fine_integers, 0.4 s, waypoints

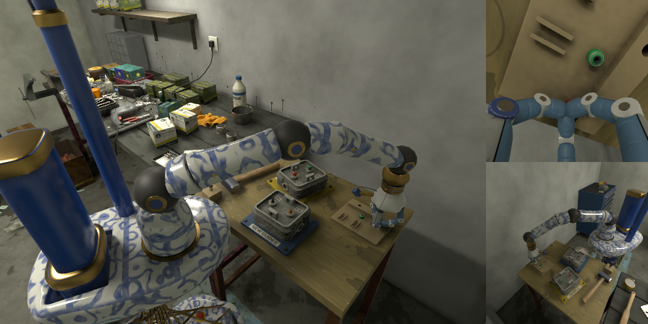R 692 -99 21, 1 0 -100, 93 38 1, 0, tips 0 -8 133, 6 2 134, -7 3 134. Base. Camera 111 -560 708, 23 79 -56, 95 -31 -5
69150,-9924,2129,17450,25987,147,0,0,-832,13296,629,239,13378,-668,303,13376,0,0,0

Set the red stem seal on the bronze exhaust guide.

68553,-10458,2032,17468,26010,122,0,0,-605,13174,129,64,12997,-69,76,13048,-10,0,0
